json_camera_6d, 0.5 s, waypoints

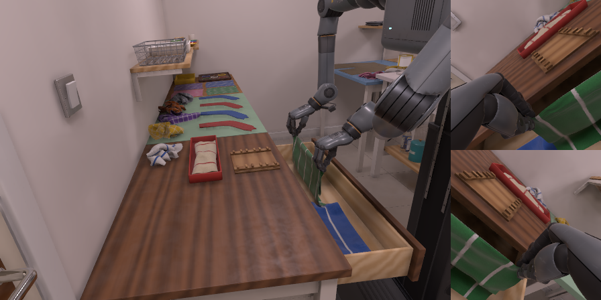R 309 -75 1302, -11 87 48, -99 -6 -11, 0, tips 16 39 125, 24 51 125, 6 50 125, -13 48 121. L 331 52 1009, -11 91 40, 99 7 11, 0, tips 15 -37 124, 24 -50 125, 6 -49 126, -13 -48 121. Base. Camera 1325, -8 -91 -41
{"right": {"position": [0.309, -0.075, 1.302], "rotation": [0.068, 0.485, -0.872, -0.992, -0.064, -0.113], "gripper": 0.000, "thumb": [0.016, 0.039, 0.125], "index": [0.024, 0.051, 0.125], "middle": [0.006, 0.050, 0.125], "ring": [-0.013, 0.048, 0.121]}, "left": {"position": [0.331, 0.052, 1.009], "rotation": [-0.073, -0.404, 0.912, 0.992, 0.067, 0.109], "gripper": 0.000, "thumb": [0.015, -0.037, 0.124], "index": [0.024, -0.050, 0.125], "middle": [0.006, -0.049, 0.126], "ring": [-0.013, -0.048, 0.121]}, "base": [0.000, 0.000, 0.000]}

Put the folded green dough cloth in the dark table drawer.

{"right": {"position": [0.267, -0.014, 1.325], "rotation": [0.055, 0.549, -0.834, -0.986, -0.103, -0.133], "gripper": 0.000, "thumb": [0.021, 0.074, 0.109], "index": [0.022, 0.032, 0.117], "middle": [0.006, 0.041, 0.120], "ring": [-0.013, 0.048, 0.121]}, "left": {"position": [0.289, 0.112, 1.032], "rotation": [-0.070, -0.431, 0.900, 0.986, 0.108, 0.128], "gripper": 0.000, "thumb": [0.021, -0.069, 0.110], "index": [0.022, -0.032, 0.116], "middle": [0.006, -0.039, 0.120], "ring": [-0.013, -0.048, 0.121]}, "base": [0.000, 0.000, 0.000]}
